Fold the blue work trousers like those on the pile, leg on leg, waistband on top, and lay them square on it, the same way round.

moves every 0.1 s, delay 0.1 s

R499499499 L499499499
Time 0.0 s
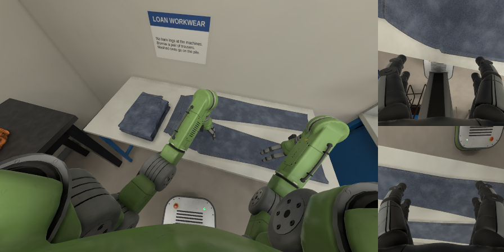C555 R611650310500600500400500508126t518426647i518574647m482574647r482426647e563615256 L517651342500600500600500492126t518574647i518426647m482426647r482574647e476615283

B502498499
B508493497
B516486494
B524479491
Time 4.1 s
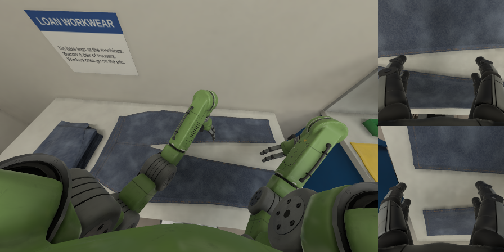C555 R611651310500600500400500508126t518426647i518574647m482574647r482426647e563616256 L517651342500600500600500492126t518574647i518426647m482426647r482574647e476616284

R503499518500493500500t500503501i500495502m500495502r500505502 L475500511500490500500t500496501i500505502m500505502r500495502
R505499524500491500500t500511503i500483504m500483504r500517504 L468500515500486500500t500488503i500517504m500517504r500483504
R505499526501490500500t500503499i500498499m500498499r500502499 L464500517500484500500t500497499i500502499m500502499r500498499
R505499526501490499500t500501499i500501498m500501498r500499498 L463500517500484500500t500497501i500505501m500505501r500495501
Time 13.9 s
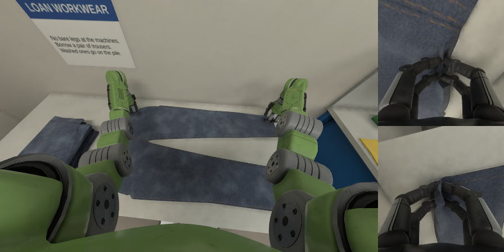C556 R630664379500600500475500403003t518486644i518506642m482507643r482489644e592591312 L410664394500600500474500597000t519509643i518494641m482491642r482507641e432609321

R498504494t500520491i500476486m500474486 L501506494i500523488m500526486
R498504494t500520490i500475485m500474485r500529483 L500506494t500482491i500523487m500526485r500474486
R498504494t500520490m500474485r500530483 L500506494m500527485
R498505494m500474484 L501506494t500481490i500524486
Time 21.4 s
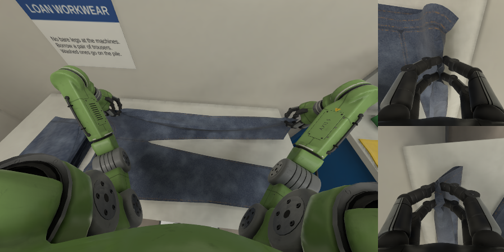C556 R626626347502594534492534406000t518488645i518504643m482506643r482491645e580604275 L408626364502594534508466594000t519508645i518494643m482492645r482506644e434615290

Li500528483
Lt500478487i500529482m500532480
hold
Li500529482m500528482
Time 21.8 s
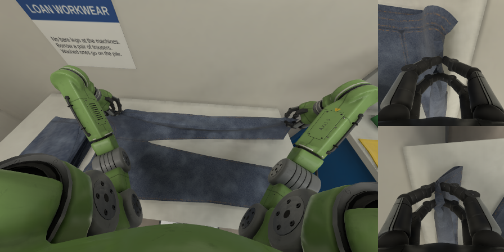C556 R626626347502594534492534406000t518488645i518504643m482506643r482491645e580604275 L408626364502594534508466594000t518508645i518495643m482495644r482503643e434615290

Lr500472482
hold
Lt501477487
hold
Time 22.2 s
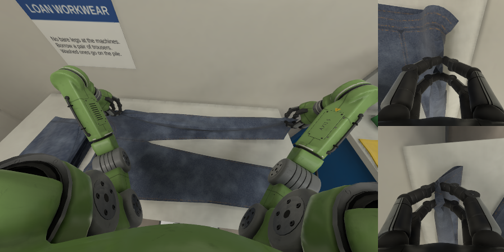C556 R626626347502594534492534406000t518488645i518504643m482506643r482491645e580604275 L408626364502594534508466594000t518507645i518495644m482494644r482504644e434615290

hold
Li500529481r500471481
Lm500530481
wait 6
R502498496501500499500 L499498497501500500500
R504497493502500499500 L498497495502500500500
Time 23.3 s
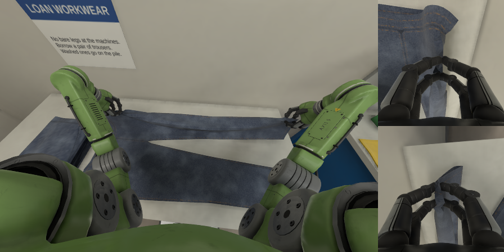C556 R626626347502594534492534406000t518488645i518504643m482506643r482491645e580604275 L408626364502594534508466594000t518507645i518495644m482494644r482504644e434615290

R504496492503500499500 L498496493503500500500e501501494
R504496491503500500500 L498496493503500500500e501500494
R505497492503500500500 L498496494503500500500e501500495
R505497492502500499500 L497497495e500501496
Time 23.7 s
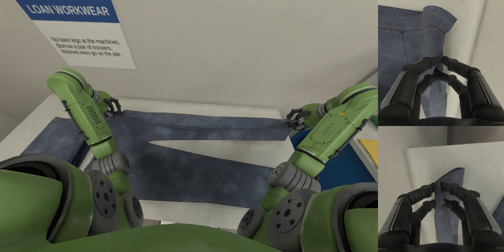C556 R627626344503593538492538408000t518488645i518504643m482506643r482491645e580606273 L407625362503593537508463592000t518507645i518495644m482494644r482504644e435616287

R506497492502500499500 L497497494502500500500e500501495
R504497493502500499500 L499498494502500499500m500530480e501501495
R503498494502500500500e502506498 L499499496502500499500e501500495
R499500500500500500500e501499502 L500499500500500500500t500499502i500498504m500501502r500501503e500500502
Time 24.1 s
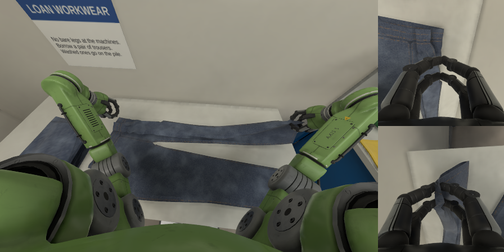C556 R629625342504591540493540409000t518488645i518504643m482506643r482491645e580607271 L407624360503592540507460591000t519505645i518497643m482494644r482504644e435617285

hold
Li500500503r500500503
Lt500491496i500510496m500511496r500490496
Lt500483491i500521488m500522488r500478488
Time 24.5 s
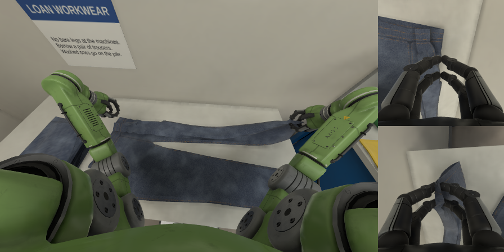C556 R629625343504592540493540409000t518488645i518504643m482506643r482491645e579607271 L406624361503592540507460591000t519507648i518494647m482493647r482506647e435617285

Lt500480488i500526484m500527484r500474484
Lt500475485i500532479m500533478r500468478
R500499499 Lt500473483i500534476m500535475r500465475
Lm500535476r500465476
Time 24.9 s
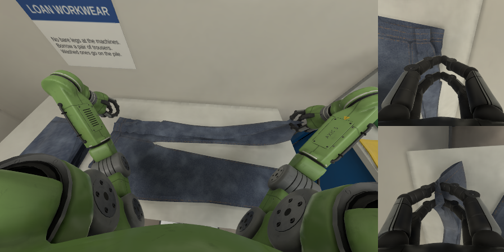C556 R629625343504592540493540409000t518488645i518504643m482506643r482491645e579607271 L406624361503592540507460591000t519505647i518496646m482495646r482505646e435617285

hold
hold
hold
hold
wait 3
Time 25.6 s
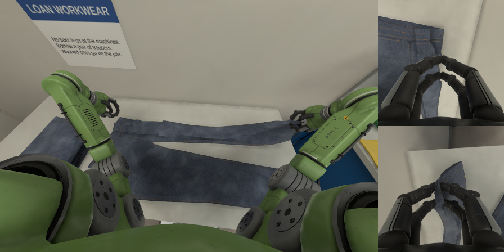C556 R629625343504592540493540409000t518488645i518504643m482506643r482491645e579607271 L406624361503592540507460591000t519505647i518496646m482495646r482504646e435617285

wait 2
L497502499498500501500t500476485i500532478m500532478r500468478
L495504500496500501500t500485491i500521488m500521488r500479488
L492508501493500500500t500502498i500500498m500500498r500500498
L489510501492500500500t500503500i500497501m500497501r500503501
L489513501491500501500t500507500i500491501m500492500r500508500
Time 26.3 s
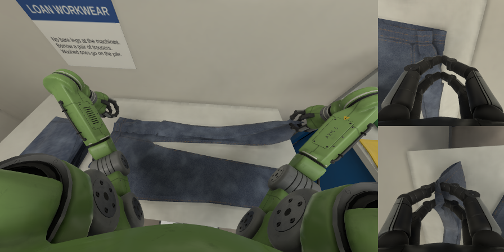C556 R629625343504592540493540409000t518488645i518504643m482506643r482491645e579607271 L405626361502594534508466594000t519506646i518495646m482494646r482505646e434614287

L489515501491500501500t500503501i500495502m500496501r500505501
L491516501491500501500t500508500i500491500m500492500r500509500
L491517500491500501500t500502500i500497500m500498500r500503500
L492518500491500501500t500507500i500493500m500493500r500507500
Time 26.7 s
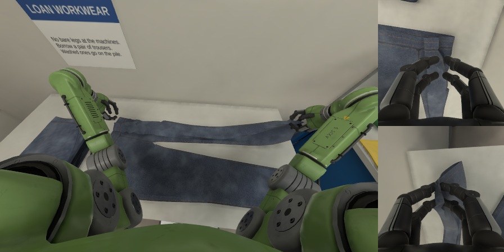C556 R629625343504592540493540409000t518488645i518504643m482506643r482491645e579607271 L400633361502598521508478597008t519512647i518488647m482488647r482512647e432611290

L493518501491500501500t500502500i500497500m500497500r500502500
L494519501493500501500t500507500i500492500m500492500r500507500
L495521500494500501500t500502500i500498500m500498500r500502500
L496524499494500501500t500506500i500493500m500493500r500507500
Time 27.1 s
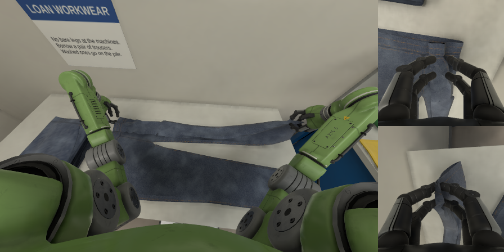C556 R629625343504592540493540409000t518488645i518504643m482506643r482491645e579607271 L397641362501600509508491599019t519518647i518483647m482483647r482517647e431609294

L496524500495500501500t500502500i500498500m500498500r500503500
L497520500496500501500t500507500i500492500m500493500r500508500
L498515499t500511500i500489500m500489500r500511500
L499508499499500500500t500515500i500484500m500484500r500516500
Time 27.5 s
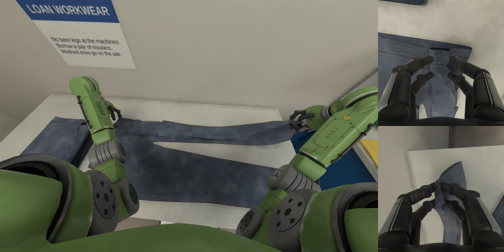C556 R629625342504592540493540409000t518488645i518504643m482506643r482491645e579607271 L395651362500600501508499600030t519523647i518477647m482477647r482523647e430612297

Lt500516500i500483500m500483500r500517500e503485496
Lr500512500
hold
hold
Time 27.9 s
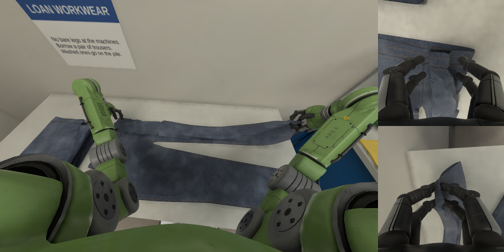C556 R629625342504592540493540409000t518488645i518504643m482506643r482491645e579607271 L395653362500600500508500600066t519541647i518460647m482460647r482540647e430613297

L500501504t500497500i500503500m500503500r500497500
L499502509500500501500t500492500i500508500m500508500r500492500
L499504510t500488500i500512500m500512500r500488500
L500506508t500497499i500504499m500504499r500496499
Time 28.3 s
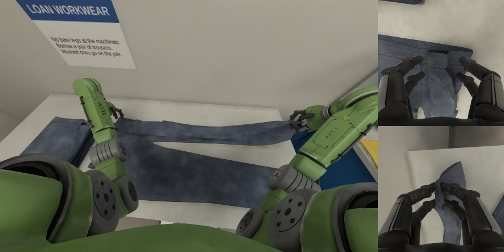C556 R629625343504592540493540409000t518488645i518504643m482506643r482491645e579607271 L395654364500600500508500600064t519540647i518460647m482460647r482540647e429613299

L500507503501500500500t500488498i500517497m500517497r500483497
L500508500t500496500i500503500m500503500r500497500
L500510498t500493499i500509499m500509499r500491499
L500511498t500486497i500519495m500519495r500481495
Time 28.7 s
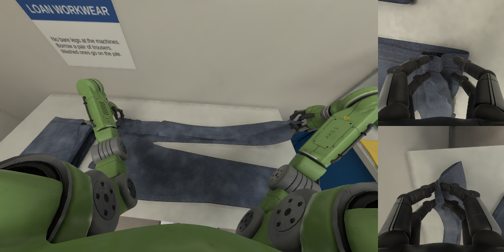C556 R629625342504592540493540409000t518488645i518504643m482506643r482491645e579607270 L395657366500600500508500600039t519528646i518473646m482473646r482527646e429615300

L500507498t500500501i500500501m500500501r500500501
L500503497t500494500i500508499m500508499r500492499
L500500496t500486496i500517494m500517494r500483494
L500499496t500475490i500532485m500532485r500468485
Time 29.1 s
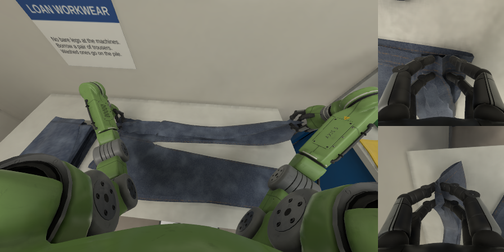C556 R629625342504592540493540409000t518488645i518504643m482506643r482491645e580607270 L395660365500600500508500600028t519523646i518480645m482480645r482520645e430617299

L499498496t500478490i500529485m500529485r500471485
L499499496t500484493i500521489m500523488r500477488
L500500495i500521489m500524488r500476488
L500500495t500484493i500522489
